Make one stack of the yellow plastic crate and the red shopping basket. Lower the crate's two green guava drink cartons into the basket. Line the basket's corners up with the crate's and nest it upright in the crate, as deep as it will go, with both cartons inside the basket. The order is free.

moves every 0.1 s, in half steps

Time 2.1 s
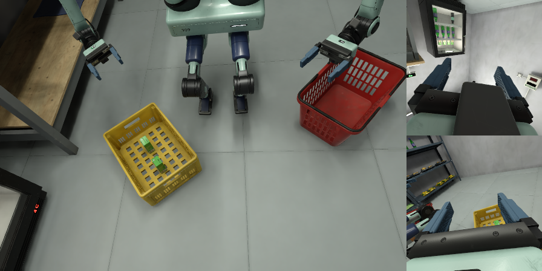C561 R388673424555511417417516446094e370593475 L568664390424515437562489422094e601582441

hold
R500506500e501504492 L500506500
R500518498e502516480 L500516498e497516490
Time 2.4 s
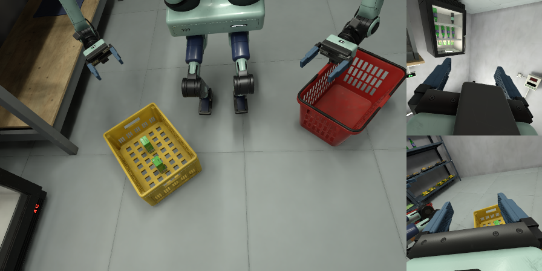C561 R388673424555511417417516446094e370594475 L568664390424515437562489422094e601582441

R500530498e501530470 L500530498e494528485
R500534500e502534468 L500534500e494532483
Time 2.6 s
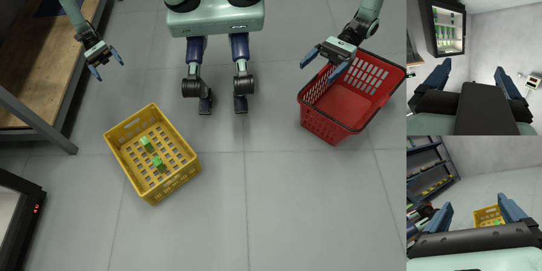C561 R388675424555511417417516446094e370596473 L568666390424515437562489422094e601584440

R500526500e501528472 L500528502e496528485
R500514502e500518482
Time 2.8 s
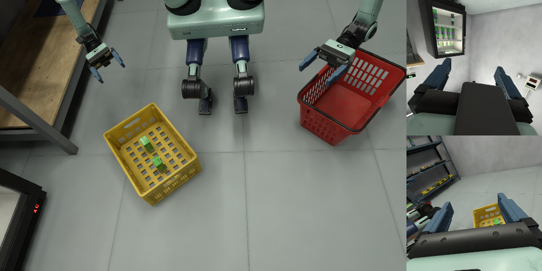C561 R388678424555511417417516446094e370598470 L568668390424515437562489422094e600587439

hold
hold
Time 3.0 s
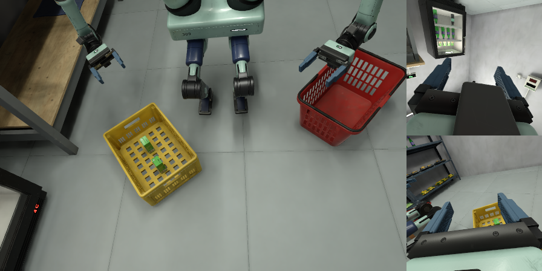C561 R388679424555511417417516446094e370599469 L568669391424515437562489422094e600588439

hold
hold
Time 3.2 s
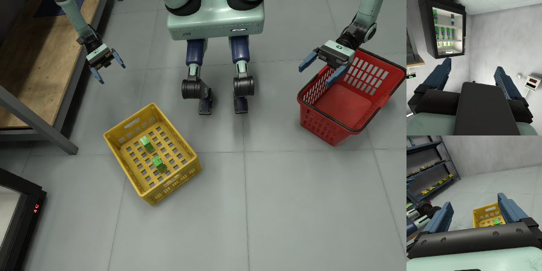C561 R388679424555511417417515446094e370599469 L568669390424515437562489422094e600588439

R505518489504500504500 L505512509503498494500
R511536477509498507500 L512522521507496489500
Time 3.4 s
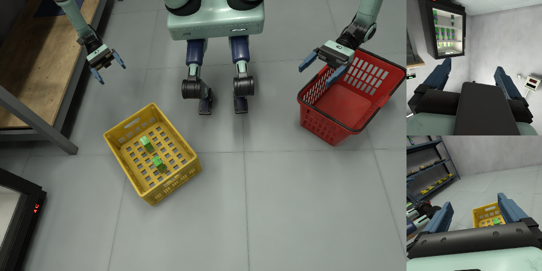C561 R389680423555512418417515446094e370599469 L569670391424517437562489422094e600588439

R519560462513498512500 L520536535512494483500
R522578450518496516500 L525548545515492478500
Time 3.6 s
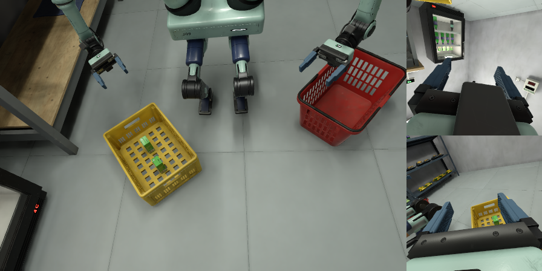C561 R390685420556517419417515446094e370601467 L570673394426522436563488423094e600587439

R529596439522496521500 L532560556519490472500
R532610429525496525500 L537570565522488466500
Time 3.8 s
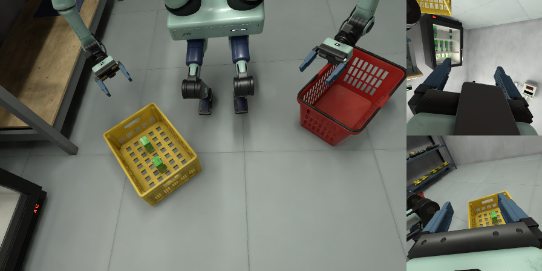C561 R392691417556522420417513446094e371603463 L572677397429529436564488424094e601586440

R535620424527496527500 L542574571525486463500
R535624422529496528500 L544578576525486461500
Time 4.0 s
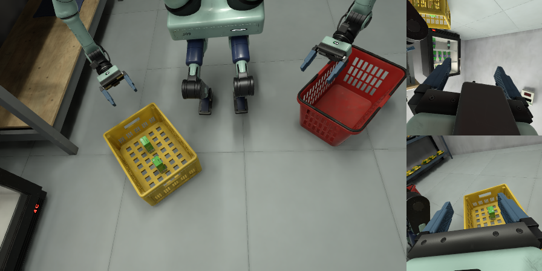C561 R395700411555532422417511446094e372607459 L575683403435540435565486426094e601586442

R535626422529494528500 L543578578525486461500
R535626422529494528476 L545578580525486461500
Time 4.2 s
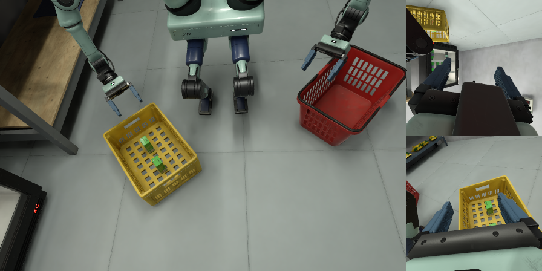C561 R398713403553544427417509445094e373611453 L580691410445553436567483428094e602585443

R535626422529494528500 L545578580527486461500
R535624422529496530500 L545578580527486461500
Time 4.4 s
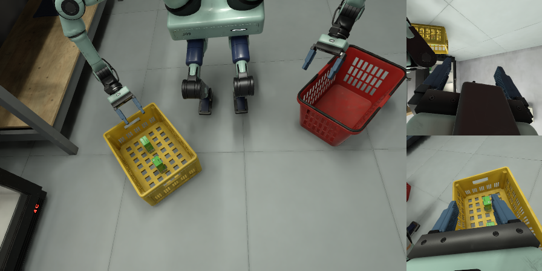C561 R401723396550554432417507444070e375616447 L583697417454563438568481429094e602585444

R535622422529496530500 L545578580527486461500
R535620424529496528500 L547576580527486461500
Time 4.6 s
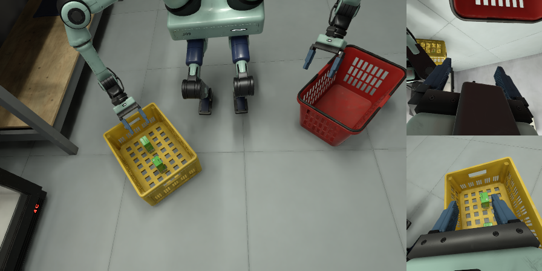C561 R404733390546563437417505444070e378621442 L587703423463572441568478430094e603587445

R532614429527496525500 L547576580527486461500
R528606435525496525500 L547574582527486461478
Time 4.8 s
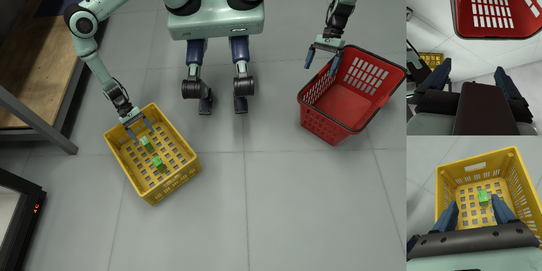C561 R406742384543570443418503443070e383627436 L591709429474580446569476432094e605588446

R525592442522496523500 L547574584525486461500
R522580448518498520500 L547574584525486461500
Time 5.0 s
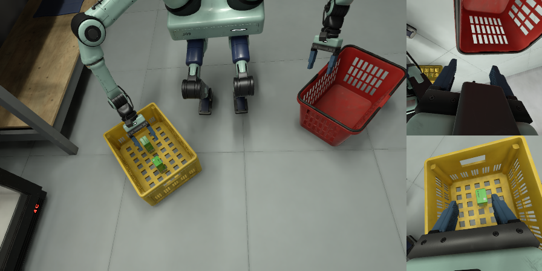C561 R408750379539576448419502442070e388632431 L595715436485585450569473433072e606591447

R517566458514498516500 L547572582525486461500
R514552467513498512500 L547570580527486461500
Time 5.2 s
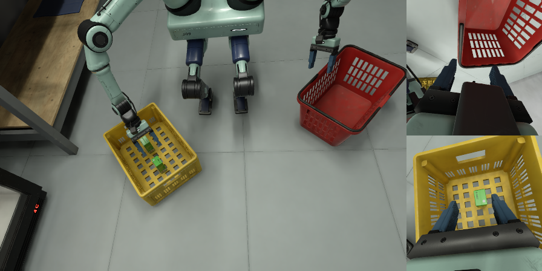C561 R410755376536580451419501442070e392636427 L598721442496590456568470433072e607596447

R509534479 L544564576525488463500
R503518488505500505500 L540558571524488467500
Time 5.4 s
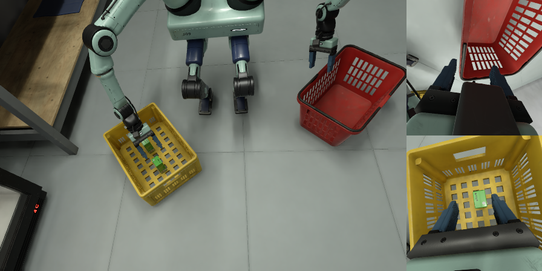C561 R411758374535582453419501441070e396639425 L602726448507592462567468434072e608601445

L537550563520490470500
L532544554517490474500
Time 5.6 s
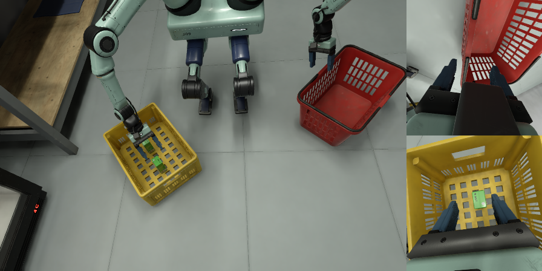C561 R411758374534582454419500441070e396639424 L605731454515593468567466434072e608607444

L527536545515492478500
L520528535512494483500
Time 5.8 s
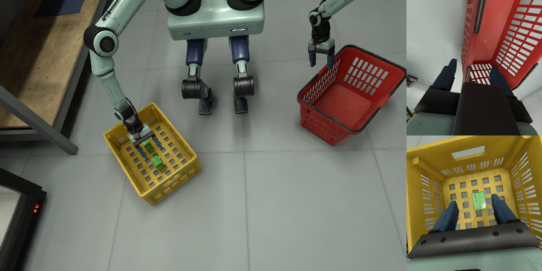C561 R411758374534582454419500442070e396639424 L607733457522593472566464434072e608611443

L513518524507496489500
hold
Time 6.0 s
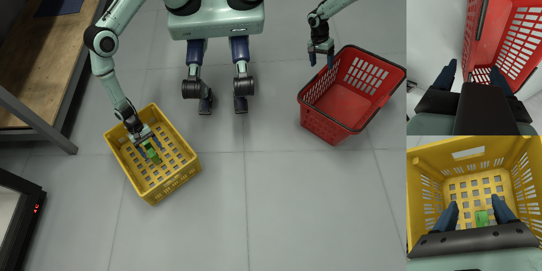C561 R411758374534582454419500442070e396639424 L608735459525593474566464434072e608614442

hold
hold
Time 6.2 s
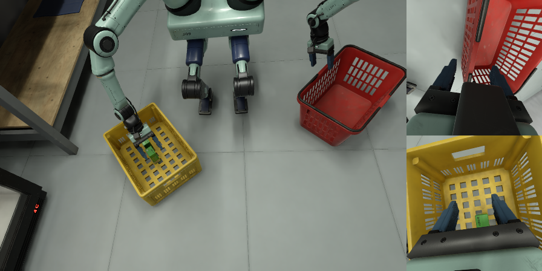C561 R411758374534582454419500442070e396639424 L608735459526593474566464434072e608615442

hold
R491514511505500505500 L504518496
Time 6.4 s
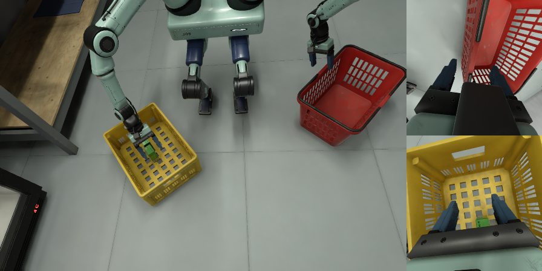C561 R411758374534582454419500442070e396639424 L608735459526593474566464434072e608615442

R479530522511500509500 L509538491e502532504
R468550536518500514500 L514560486e500550502
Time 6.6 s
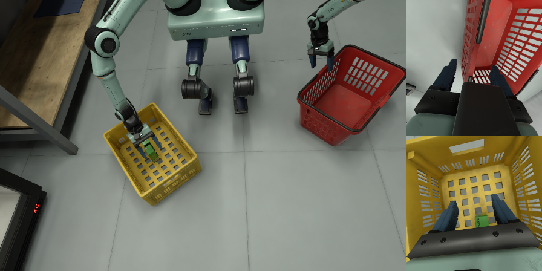C561 R409760375532584456419500442070e397640424 L609737459525593474566464434072e608617442

R459562542524500517500 L518572484e498560502
R457572541524500519500 L520576484e496566504
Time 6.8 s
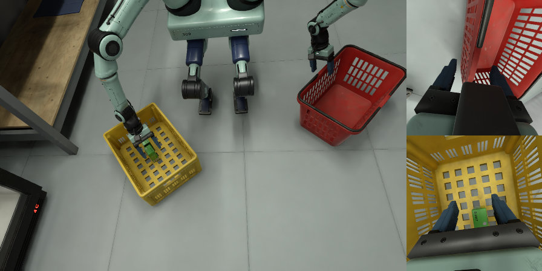C561 R406766379527589463419500442070e399642423 L610745457525593474566464434072e608621442

R464578534522500517500 L518574484e494564503
R475576523516502514500 L516566484e494556503
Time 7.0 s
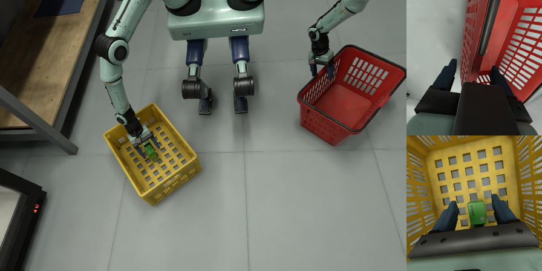C561 R402773382523592468419500442070e403647422 L612751456525593474566464434072e608626442

R487570511511500509500 L514558486e494548503
R496558500 L511546489e494538503
